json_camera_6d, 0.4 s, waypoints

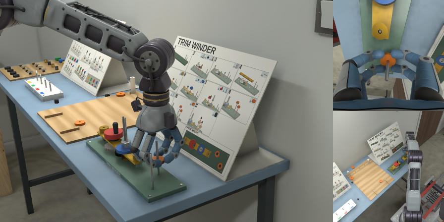R -20 121 1023, 2 94 34, 75 -24 61, 12, tips 19 -15 131, 18 12 130, -18 13 130, -18 -14 130. Base. Camera 1335, -4 -94 -35
{"arm": {"position": [-0.020, 0.121, 1.023], "rotation": [-0.656, -0.246, 0.714, 0.755, -0.238, 0.611], "gripper": 0.012, "thumb": [0.019, -0.015, 0.131], "index": [0.018, 0.012, 0.130], "middle": [-0.018, 0.013, 0.130], "ring": [-0.018, -0.014, 0.130]}, "base": [0.000, 0.000, 0.000]}

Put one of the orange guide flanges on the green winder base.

{"arm": {"position": [-0.018, 0.151, 1.033], "rotation": [-0.656, -0.245, 0.714, 0.755, -0.239, 0.611], "gripper": 0.000, "thumb": [0.018, -0.011, 0.127], "index": [0.018, 0.002, 0.125], "middle": [-0.018, 0.003, 0.124], "ring": [-0.018, -0.002, 0.123]}, "base": [0.000, 0.000, 0.000]}
